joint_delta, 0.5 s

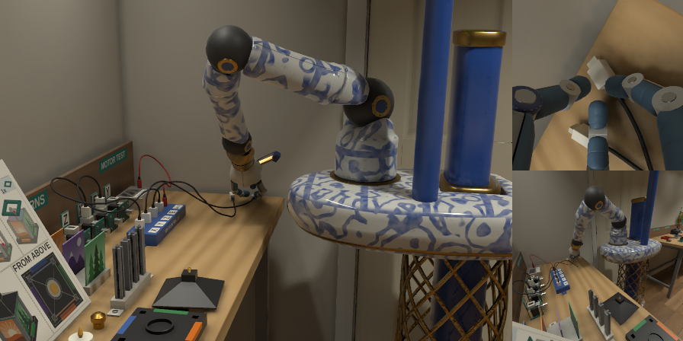R joints -32 65 -50 130 -60 1 -26, 371 -257 32, -2 -71 -71, 1 71 -71, 16, tips 0 -15 147, 14 8 147, -14 8 147. Torso joints 583. Base. Camera 66 1374 510, 17 -95 -25, -98 -18 0

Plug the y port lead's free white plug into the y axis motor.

R485554480494514455513499t500500500i500500500m500501500 B500500500
